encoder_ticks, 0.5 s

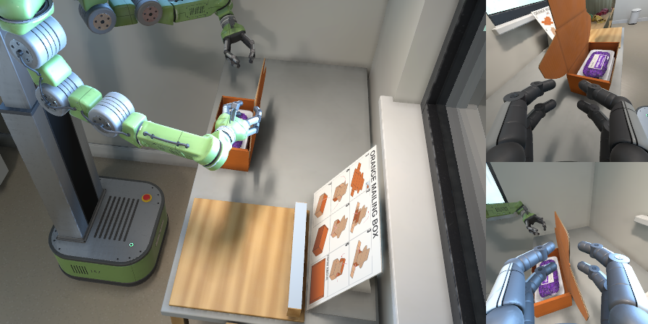R joints 18 9 65 22 114 -116 47, 628 -123 1088, 26 93 -26, 96 -28 -5, 34, tips 19 -26 147, 18 25 147, -18 25 147, -18 -25 147. L joints 38 -2 71 15 102 -115 16, 566 287 965, 46 -78 -42, -89 -41 -21, 34, tips 19 25 146, 18 -25 147, -18 -25 147, -18 25 146. Torso joints 749. Base. Camera 751 -1210 2104, -8 66 -75, 99 13 1
2257,2154,2782,2304,3344,731,2579,34,19,-26,147,18,25,147,-18,25,147,-18,-25,147,2477,2030,2853,2215,3213,740,2227,34,19,25,146,18,-25,147,-18,-25,147,-18,25,146,749,0,0,2048

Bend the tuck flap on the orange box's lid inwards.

2202,2139,2764,2320,3288,823,2522,35,19,-26,147,18,25,147,-18,25,147,-18,-25,147,2477,2036,2846,2204,3208,749,2211,34,19,25,146,18,-25,146,-18,-25,147,-18,25,146,756,0,0,2048
